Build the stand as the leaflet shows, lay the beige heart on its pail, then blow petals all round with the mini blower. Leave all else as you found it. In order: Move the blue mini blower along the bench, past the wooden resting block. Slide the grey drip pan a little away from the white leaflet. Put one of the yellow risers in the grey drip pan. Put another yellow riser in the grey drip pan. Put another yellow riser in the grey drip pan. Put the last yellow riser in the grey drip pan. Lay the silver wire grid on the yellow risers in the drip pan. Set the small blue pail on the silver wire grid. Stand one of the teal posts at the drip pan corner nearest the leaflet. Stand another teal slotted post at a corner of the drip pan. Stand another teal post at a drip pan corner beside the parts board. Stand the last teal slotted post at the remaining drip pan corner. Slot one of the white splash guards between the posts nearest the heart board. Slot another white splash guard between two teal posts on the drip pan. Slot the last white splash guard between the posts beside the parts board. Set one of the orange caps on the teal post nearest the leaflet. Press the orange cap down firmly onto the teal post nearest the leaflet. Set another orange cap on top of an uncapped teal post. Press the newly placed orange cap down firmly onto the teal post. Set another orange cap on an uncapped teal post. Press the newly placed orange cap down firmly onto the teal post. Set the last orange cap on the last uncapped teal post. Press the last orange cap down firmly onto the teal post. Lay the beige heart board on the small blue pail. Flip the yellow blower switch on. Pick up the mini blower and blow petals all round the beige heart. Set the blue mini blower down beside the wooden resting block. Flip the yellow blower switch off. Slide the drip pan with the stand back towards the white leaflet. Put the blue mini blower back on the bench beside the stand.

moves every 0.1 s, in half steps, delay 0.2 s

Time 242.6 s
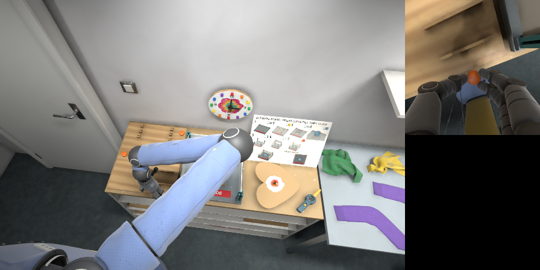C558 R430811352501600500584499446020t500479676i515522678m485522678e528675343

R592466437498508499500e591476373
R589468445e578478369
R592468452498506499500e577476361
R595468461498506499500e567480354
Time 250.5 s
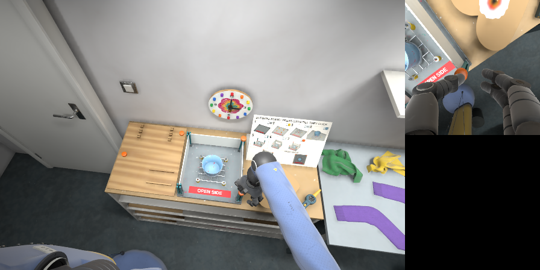C558 R551786339500600500569500428034t500472675i515529678m485529678e571665239

Rt500495503
Rt500494503
R500518493
Rt500493503
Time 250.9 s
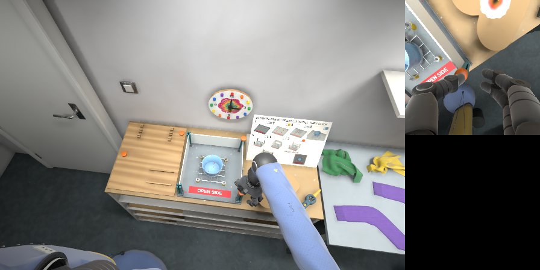C558 R551786339499600501569501428034t500472675i515529678m485529678e571665239

Rt500493504
R496492502497502498500t500492504
R492486504495506497500
R473488528496516495500t500497501
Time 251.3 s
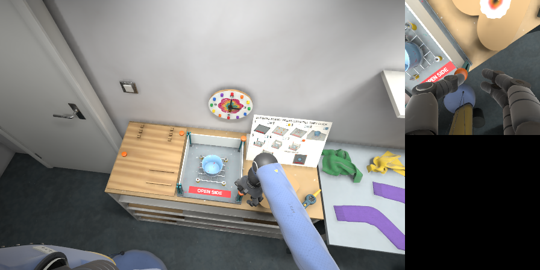C558 R551786339499600501569502428036t500470676i515529678m485529678e571665238

R444488563497532498500t500503498
R426490590497546501500t500504498
R419494602498552499500t500504498
R419498602498552499500
